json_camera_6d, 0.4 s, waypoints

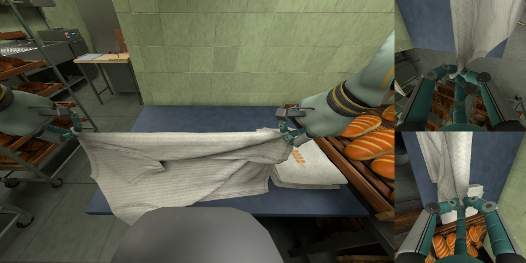R 256 8 367, 0 39 92, 47 -81 34, 3, tips 0 -9 147, 11 7 146, -5 6 148. L -353 5 369, 0 38 92, 47 82 -34, 1, tips 0 4 147, 13 -8 147, -4 -5 149. Base. Head 0 42. Camera 562, 0 -74 -68
{"right": {"position": [0.256, 0.008, 0.367], "rotation": [-0.881, -0.435, 0.186, 0.473, -0.814, 0.338], "gripper": 0.003, "thumb": [0.000, -0.009, 0.147], "index": [0.011, 0.007, 0.146], "middle": [-0.005, 0.006, 0.148]}, "left": {"position": [-0.353, 0.005, 0.369], "rotation": [0.884, -0.433, 0.177, 0.468, 0.815, -0.341], "gripper": 0.001, "thumb": [0.000, 0.004, 0.147], "index": [0.013, -0.008, 0.147], "middle": [-0.004, -0.005, 0.149]}, "base": [0.000, 0.000, 0.000], "head": [0.000, 0.734]}

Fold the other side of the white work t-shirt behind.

{"right": {"position": [0.257, 0.009, 0.364], "rotation": [-0.881, -0.436, 0.184, 0.473, -0.815, 0.334], "gripper": 0.009, "thumb": [0.000, 0.008, 0.137], "index": [-0.009, -0.005, 0.133], "middle": [0.017, -0.009, 0.131]}, "left": {"position": [-0.353, 0.006, 0.365], "rotation": [0.884, -0.433, 0.176, 0.468, 0.817, -0.337], "gripper": 0.017, "thumb": [0.000, -0.015, 0.136], "index": [-0.008, 0.005, 0.133], "middle": [0.021, 0.012, 0.129]}, "base": [-0.001, 0.000, 0.000], "head": [0.000, 0.735]}
